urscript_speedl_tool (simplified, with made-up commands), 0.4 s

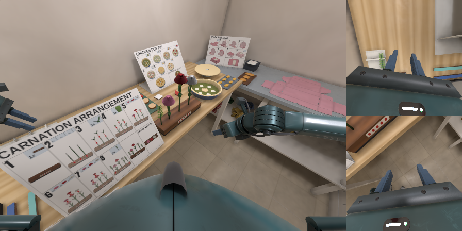R 217 412 309, -17 86 47, 94 0 35, 66. L -574 359 304, 30 93 20, 45 5 -89, 34. Base. Head 0 46. Camera 533, 0 72 70, 100 0 0

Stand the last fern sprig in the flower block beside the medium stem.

right: speedl(in_tool([0.000, 0.000, 0.000, 0.00, 0.00, 0.00]), a=5)
right: rq_move(101)
left: speedl(in_tool([-0.019, -0.009, 0.009, 0.06, -0.10, -0.04]), a=5)
left: rq_move(175)
set_base([0.001, 0.000, -0.002])
set_head([0.00, 0.00])
